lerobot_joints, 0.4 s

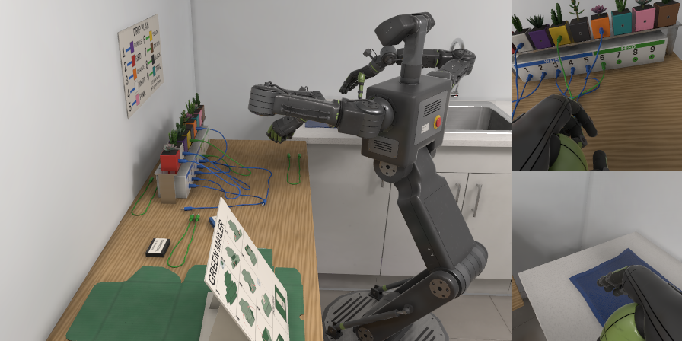R joints -3 99 15 127 -97 54 -111, 430 -299 198, 11 41 -91, 96 -27 0, 96, tips 15 -12 123, 21 106 124, 4 106 125, -13 107 122, -28 104 102. L joints 103 40 -108 133 53 -99 158, 442 156 104, 36 -23 -91, -55 -83 0, 9, tips 18 -30 106, 17 -64 108, 6 -43 74, -10 -40 66, -21 -39 59. Torso joints 435. Base. Camera -693 1477 764, 63 -66 -41, -72 -69 -1
{"right_j1.pos": -3.2, "right_j2.pos": 99.1, "right_j3.pos": 14.5, "right_j4.pos": 127.1, "right_j5.pos": -97.2, "right_j6.pos": 54.4, "right_j7.pos": -110.6, "right_grip.pos": 100, "right_thumb_x.pos": 15.0, "right_thumb_y.pos": -12.1, "right_thumb_z.pos": 123.0, "right_index_x.pos": 21.1, "right_index_y.pos": 105.7, "right_index_z.pos": 124.2, "right_middle_x.pos": 4.0, "right_middle_y.pos": 106.3, "right_middle_z.pos": 125.3, "right_ring_x.pos": -12.5, "right_ring_y.pos": 106.7, "right_ring_z.pos": 121.6, "right_little_x.pos": -28.1, "right_little_y.pos": 104.4, "right_little_z.pos": 102.2, "left_j1.pos": 102.9, "left_j2.pos": 39.9, "left_j3.pos": -108.0, "left_j4.pos": 133.1, "left_j5.pos": 52.8, "left_j6.pos": -98.6, "left_j7.pos": 158.4, "left_grip.pos": 10, "left_thumb_x.pos": 17.7, "left_thumb_y.pos": -29.6, "left_thumb_z.pos": 106.3, "left_index_x.pos": 17.5, "left_index_y.pos": -64.5, "left_index_z.pos": 108.0, "left_middle_x.pos": 6.4, "left_middle_y.pos": -43.3, "left_middle_z.pos": 74.3, "left_ring_x.pos": -9.8, "left_ring_y.pos": -40.3, "left_ring_z.pos": 66.4, "left_little_x.pos": -20.9, "left_little_y.pos": -39.1, "left_little_z.pos": 59.3, "t1.pos": 434.8, "forward.pos": 0.0, "left.pos": 0.0, "turn_left.pos": 0.0}

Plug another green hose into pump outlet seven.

{"right_j1.pos": -3.1, "right_j2.pos": 99.2, "right_j3.pos": 14.6, "right_j4.pos": 127.1, "right_j5.pos": -97.0, "right_j6.pos": 54.5, "right_j7.pos": -110.6, "right_grip.pos": 100, "right_thumb_x.pos": 14.9, "right_thumb_y.pos": -12.0, "right_thumb_z.pos": 123.1, "right_index_x.pos": 21.1, "right_index_y.pos": 105.6, "right_index_z.pos": 124.2, "right_middle_x.pos": 3.9, "right_middle_y.pos": 106.3, "right_middle_z.pos": 125.3, "right_ring_x.pos": -12.6, "right_ring_y.pos": 106.7, "right_ring_z.pos": 121.6, "right_little_x.pos": -28.2, "right_little_y.pos": 104.3, "right_little_z.pos": 102.2, "left_j1.pos": 99.1, "left_j2.pos": 28.8, "left_j3.pos": -108.9, "left_j4.pos": 133.9, "left_j5.pos": 47.3, "left_j6.pos": -95.7, "left_j7.pos": 158.5, "left_grip.pos": 10, "left_thumb_x.pos": 17.6, "left_thumb_y.pos": -29.4, "left_thumb_z.pos": 106.5, "left_index_x.pos": 16.9, "left_index_y.pos": -64.8, "left_index_z.pos": 107.8, "left_middle_x.pos": 6.3, "left_middle_y.pos": -43.5, "left_middle_z.pos": 74.3, "left_ring_x.pos": -9.9, "left_ring_y.pos": -40.3, "left_ring_z.pos": 66.4, "left_little_x.pos": -21.4, "left_little_y.pos": -39.2, "left_little_z.pos": 58.9, "t1.pos": 434.2, "forward.pos": 0.0, "left.pos": 0.0, "turn_left.pos": 0.0}
